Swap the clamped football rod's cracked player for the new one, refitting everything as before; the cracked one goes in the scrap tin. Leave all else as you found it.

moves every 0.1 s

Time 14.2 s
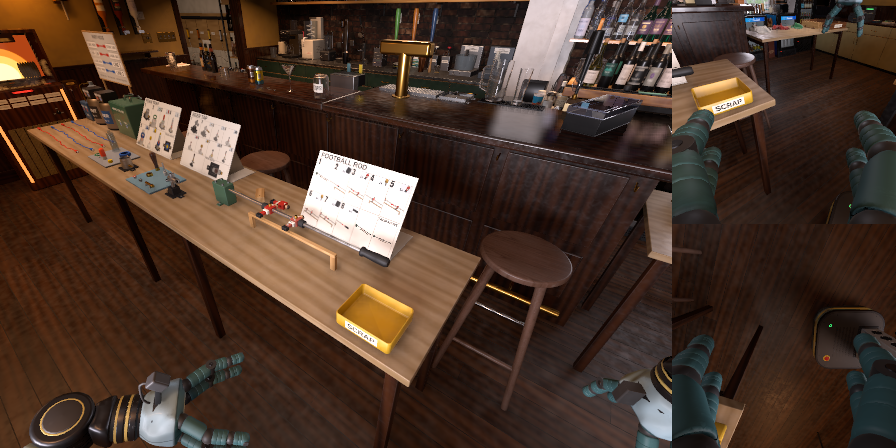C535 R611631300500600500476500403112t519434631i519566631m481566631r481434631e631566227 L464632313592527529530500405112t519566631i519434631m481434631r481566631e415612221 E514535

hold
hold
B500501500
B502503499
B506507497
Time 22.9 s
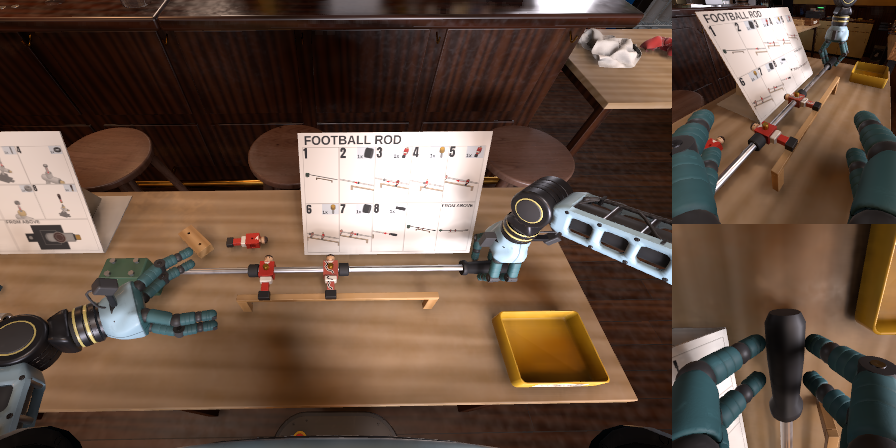C555 R588653331500600500501500400030t519478631i519525631m481524631r481476631e622570268 L445625304582527550552500414112t519566631i519434631m481434631r481566631e419605203 E500554

Rt500505500i500496500m500496500r500504500
Rt500500499i500501500m500496500r500504500
Rt500499499m500501500r500504500
Rr500504500
R501500499r500501500
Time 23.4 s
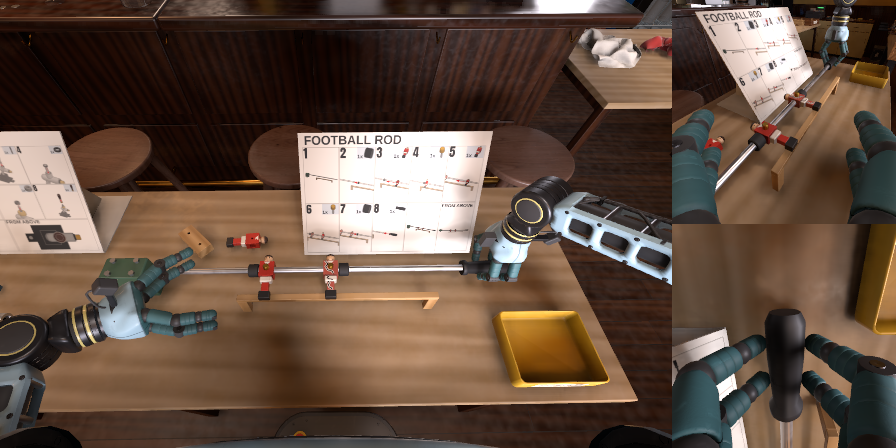C555 R588653331500600500501500400031t519478630i519525631m481524631r481480631e622570268 L445625304582527550552500414112t519566631i519434631m481434631r481566631e419605203 E500554

R505500499t500505499i500491498m500491498r500507498
R512499499t500511497i500483495m500482494r500515494
R521499499t500515495i500476492m500476491r500522491
R534499499i500478492
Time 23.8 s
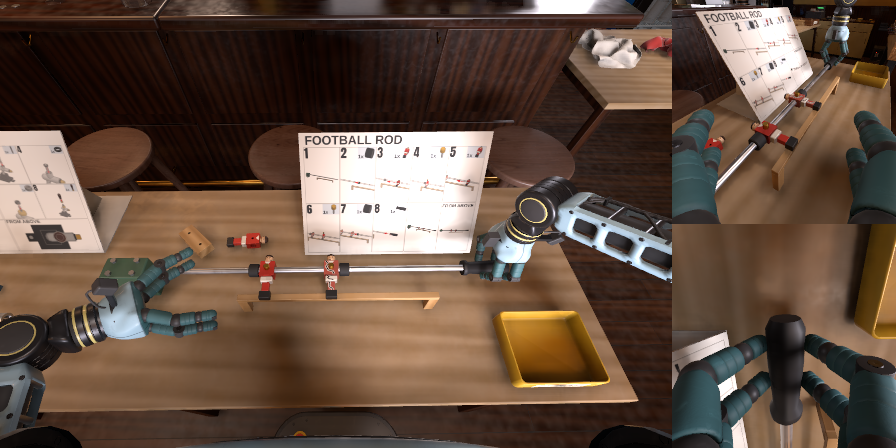C555 R591653331500600500501500400026t518480630i519522630m481521630r481482630e623569267 L445625304582527550552500414112t519566631i519434631m481434631r481566631e420605203 E500554

R546500500
R550500495m500479492
R547499485
R535498470
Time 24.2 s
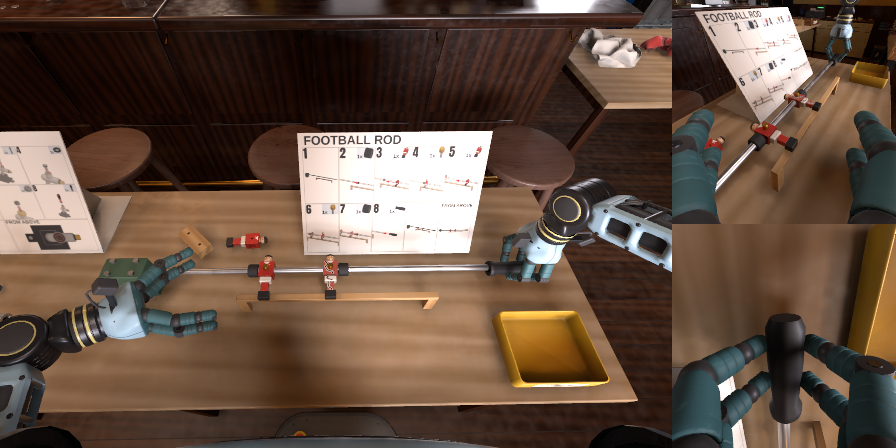C555 R604653330499600500501500400026t519480630i519522630m481521630r481482630e625567262 L444625304582527550552500414112t519566631i519434631m481434631r481566631e419605203 E500554

R519496454
R501497444
R484497441
R467499449
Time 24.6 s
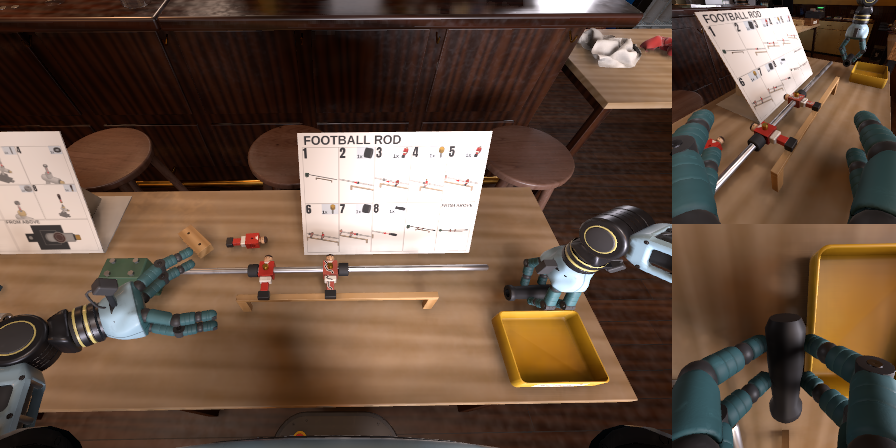C555 R609652313500600501501501400026t519480630i519522630m481521630r481482630e630560250 L444625305582527550552500414112t519566631i519434631m481434631r481566631e419605203 E500554

R453501462
R442504475
R436505487
R436509494e491522527
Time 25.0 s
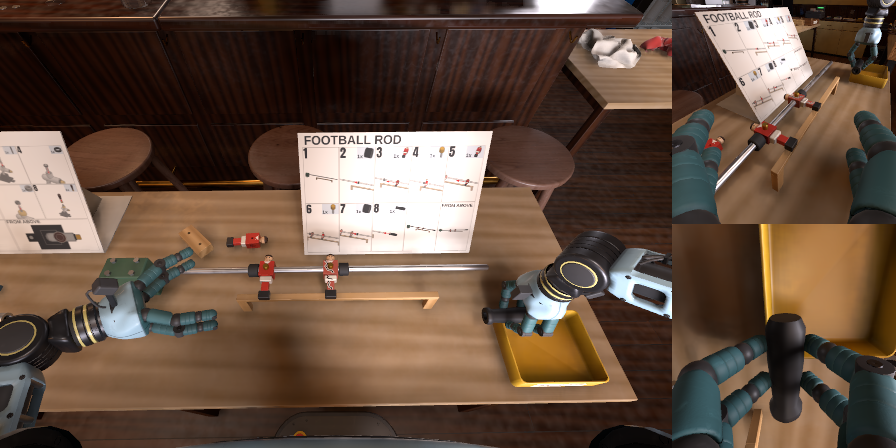C555 R595653304500600501501501400026t519480630i519522630m481521630r481482630e631560249 L445625305582527550552500414112t519566631i519434631m481434631r481566631e419605204 E500554

R439514497
R451521498
R467527498
R482528499
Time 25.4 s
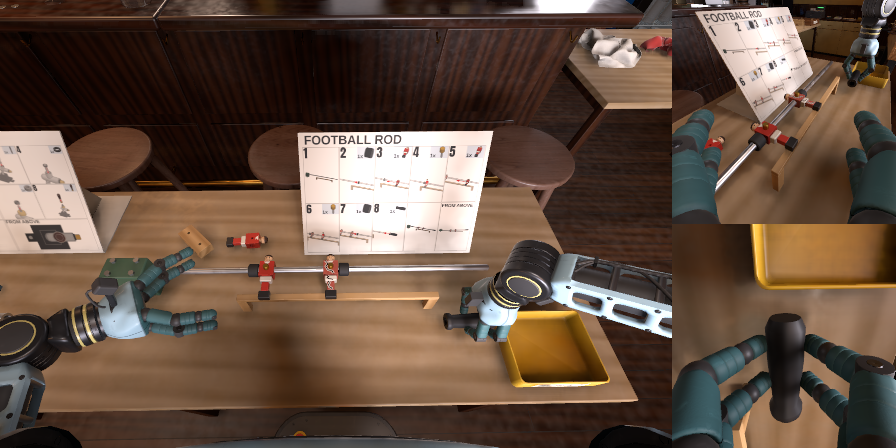C555 R575660303500600500501500400026t519480630i519522630m481521630r481482630e626569258 L445624305582527550552500414112t519566631i519434631m481434631r481566631e419605203 E500554

R492524499
R498518498
R500512499
R500507499
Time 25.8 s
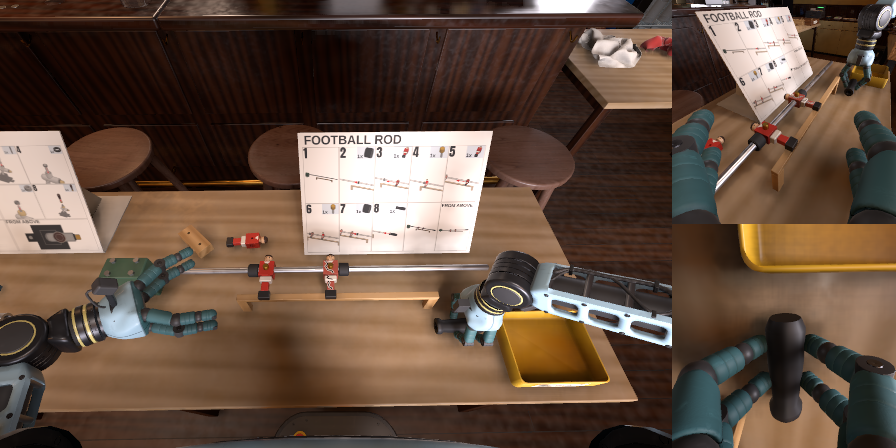C555 R573666303500600500501500400026t519480630i519522630m481521630r481482630e624573260 L445624305582527550552500414112t519566631i519434631m481434631r481566631e419605203 E500554

hold
hold
hold
R500499500500500500500
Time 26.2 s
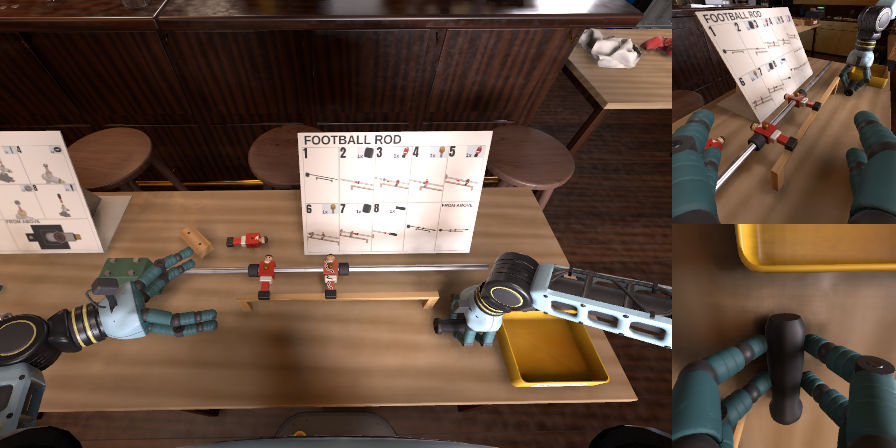C555 R573667303499600500501500400026t519480630i519522630m481521630r481482630e624573261 L445625305582527550552500414112t519566631i519434631m481434631r481566631e419605204 E500554

hold
hold
R500500499
R500499499500500500500
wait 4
Rt500507498i500489497m500489497r500510497
Rt501500500i500501500m500500499r500499500
Rt500498500i500502500m500502500r500498500
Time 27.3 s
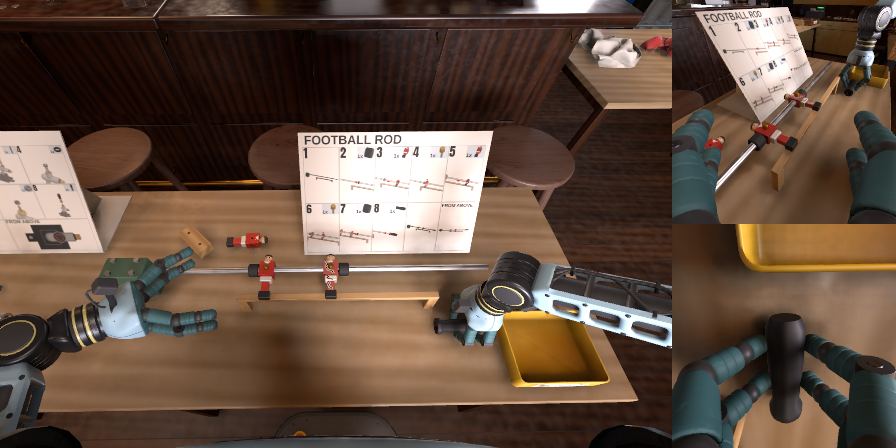C555 R573667303498600500501500400027t519480630i519523631m481521630r481481630e624573260 L445624305582527550552500414112t519566631i519434631m481434631r481566631e419605203 E500554

Rt500496500i500504500m500504500r500496500
Rt499489500i500510500m500510500r500487500
Rt500488500i500510500m500511500r500486500
Rt500491500i500506500m500508500r500490500
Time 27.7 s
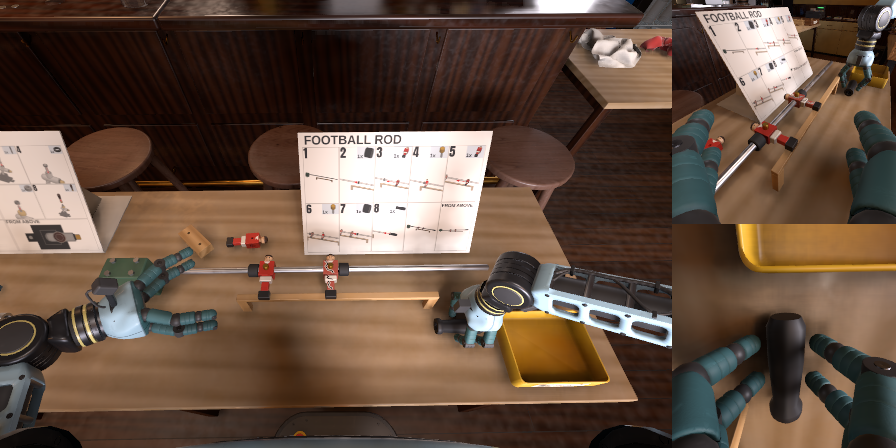C555 R573667303499600500501500400044t518471630i519531631m481529630r481472631e624573260 L445624305582527550552500414112t519566631i519434631m481434631r481566631e419605203 E500554

Rt500496500
Rt500499501m500501501
hold
R500497499500500499500
R500490499
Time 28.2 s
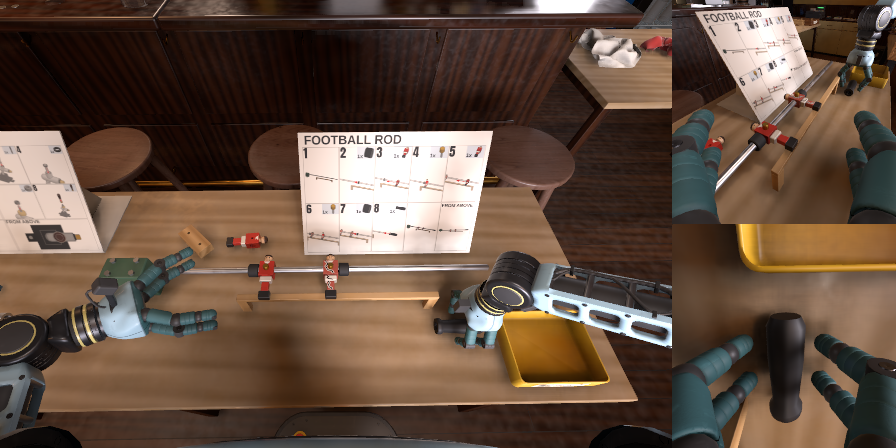C555 R573666303499600500501500400050t519467631i519533631m481533631r481468631e624573260 L445624305582527550552500414112t519566631i519434631m481434631r481566631e419605203 E500554

R499477499
R499459499
R495447501
R486443505
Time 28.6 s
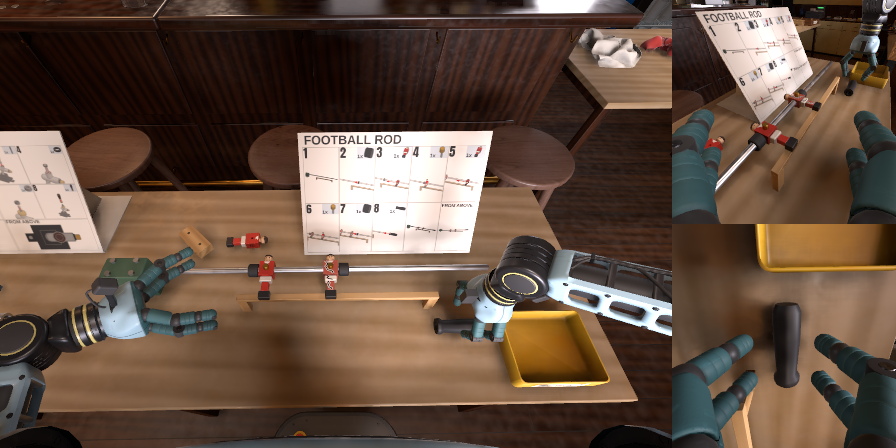C555 R572653303499600500501500400050t519467631i519533631m481533631r481468631e626568258 L445624305582527550552500414112t519566631i519434631m481434631r481566631e419605203 E500554

R471453510500499500500
R456469518
R443484524
R437493528
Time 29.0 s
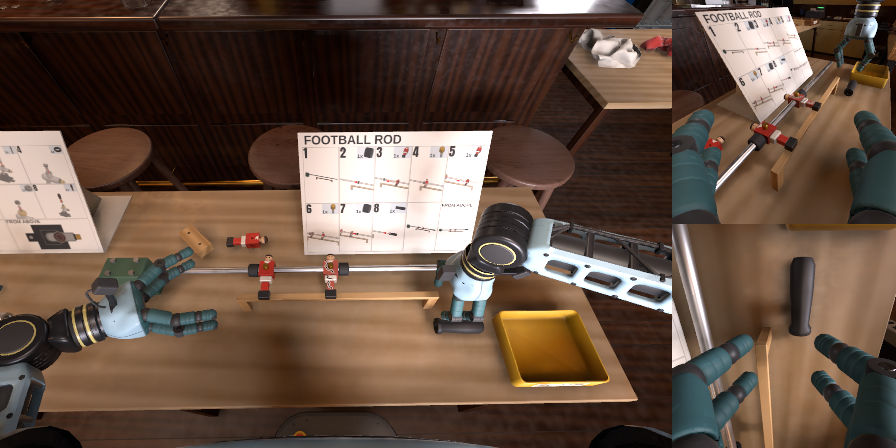C555 R558643309500600500502500400050t519467631i519533631m481533631r481468631e622570267 L445624305582527550552500414112t519566631i519434631m481434631r481566631e419605203 E500554

R434496528
R434497528e450519550
R434497527
R434497528
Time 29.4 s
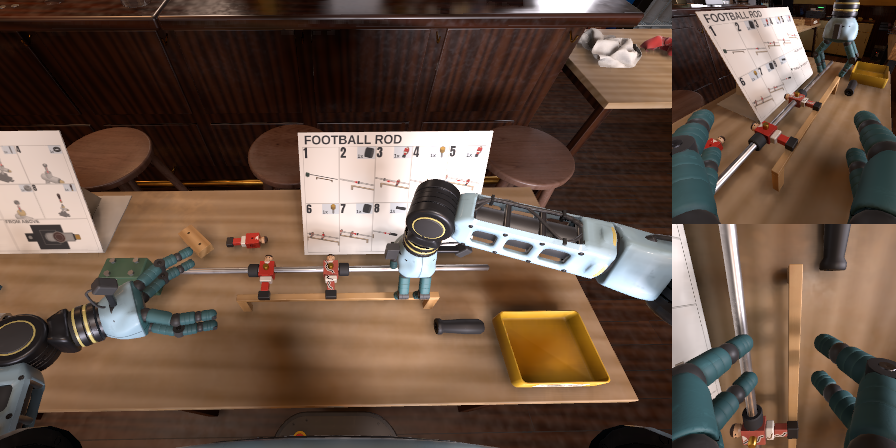C555 R536642319500600500502500400050t519467631i519533631m481533631r481468631e607578283 L445624304582527550552500414112t519566631i519434631m481434631r481566631e419605203 E500554

R438497526501500500500
R445498523
R456498518
R468498513
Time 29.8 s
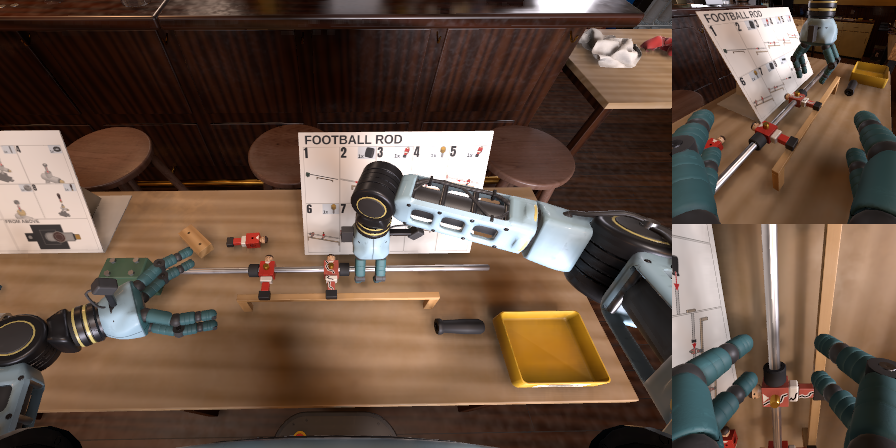C555 R519642326501600500502500400050t519467631i519533631m481533631r481468631e589580293 L445624304582527550552500414112t519566631i519434631m481434631r481566631e420605203 E500554

R479499508
R487499505
R493499503
hold
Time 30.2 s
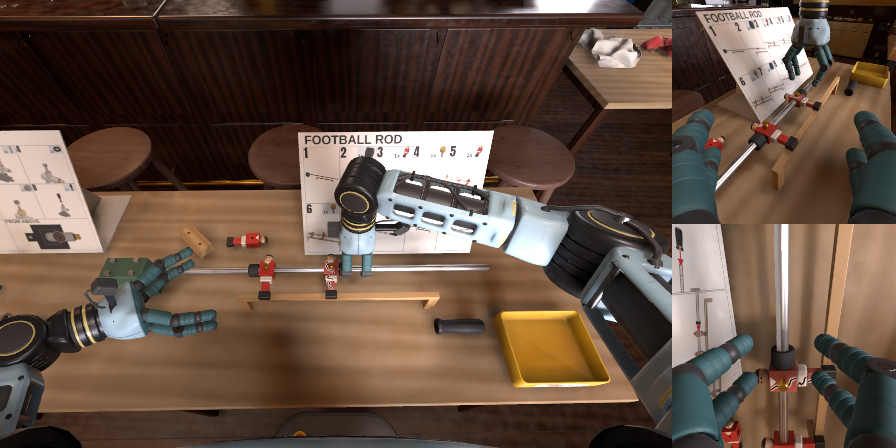C555 R514642329500600500502500400050t519467631i519533631m481533631r481468631e583580296 L445624304582527550552500414112t519566631i519434631m481434631r481566631e420605203 E500554

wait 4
R501500499
R502500499
hold
hold
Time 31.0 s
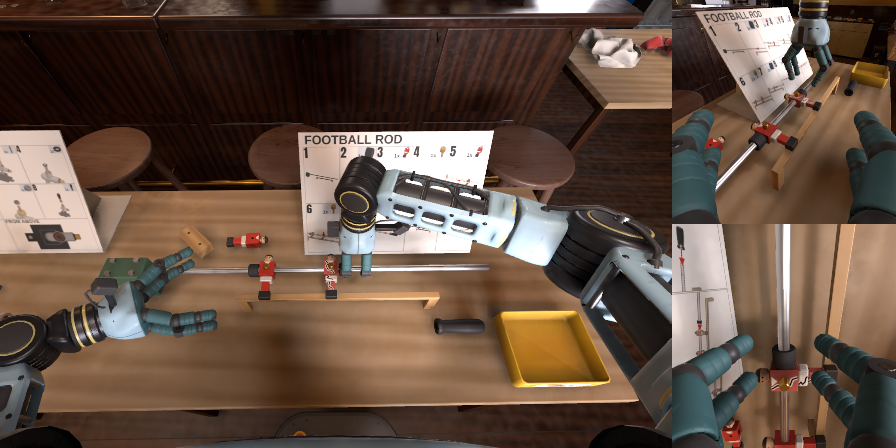C555 R514642329500600500502500400050t519467631i519533631m481533631r481468631e583580295 L445624304582527550552500414112t519566631i519434631m481434631r481566631e420605203 E500554

hold
R501505499
R500512499
R500520499
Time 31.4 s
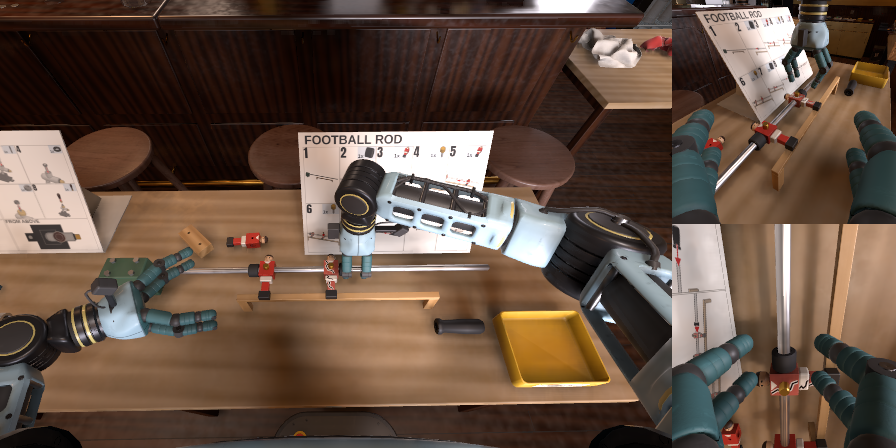C555 R514644329500600500502500400050t519467631i519533631m481533631r481468631e583581295 L445624304582527550552500414112t519566631i519434631m481434631r481566631e420605203 E500554

R500524499
R501523499
R501518499
R501512499
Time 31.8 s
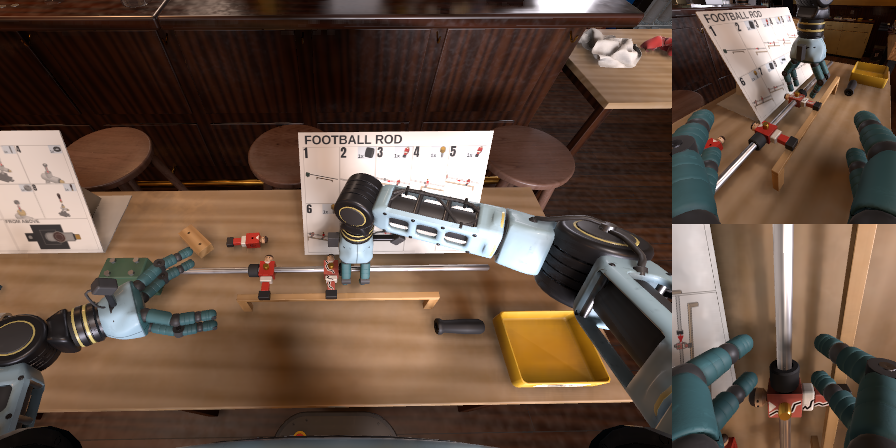C555 R514651329500600500502500400050t519467631i519533631m481533631r481468631e581584294 L445624304582527550552500414112t519566631i519434631m481434631r481566631e420605203 E500554

R501508499
R501505499
hold
hold
